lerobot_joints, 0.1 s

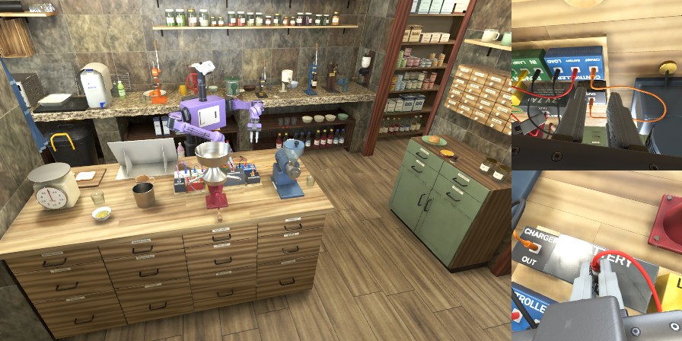R joints 108 34 64 72 68 54 -151, 746 -225 139, 66 3 -75, 5 -100 0, 10. L joints 98 22 97 69 65 90 158, 654 43 210, 33 -31 -89, 68 73 0, 27. Torso joints 761. Base. Camera 2091 -1153 1128, -65 55 -53, 64 77 1
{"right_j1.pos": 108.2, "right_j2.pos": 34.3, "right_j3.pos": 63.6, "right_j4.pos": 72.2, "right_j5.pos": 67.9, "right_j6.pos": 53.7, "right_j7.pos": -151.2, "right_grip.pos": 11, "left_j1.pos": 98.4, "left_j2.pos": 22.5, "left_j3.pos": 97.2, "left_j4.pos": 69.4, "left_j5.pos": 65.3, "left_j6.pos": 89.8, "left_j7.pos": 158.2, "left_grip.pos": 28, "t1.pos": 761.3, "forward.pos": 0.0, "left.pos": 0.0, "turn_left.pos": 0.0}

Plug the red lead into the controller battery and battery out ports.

{"right_j1.pos": 106.9, "right_j2.pos": 33.9, "right_j3.pos": 63.5, "right_j4.pos": 71.4, "right_j5.pos": 68.2, "right_j6.pos": 53.0, "right_j7.pos": -151.2, "right_grip.pos": 0, "left_j1.pos": 98.4, "left_j2.pos": 22.1, "left_j3.pos": 97.1, "left_j4.pos": 68.7, "left_j5.pos": 65.3, "left_j6.pos": 89.8, "left_j7.pos": 157.9, "left_grip.pos": 28, "t1.pos": 761.0, "forward.pos": 0.0, "left.pos": 0.0, "turn_left.pos": 0.0}
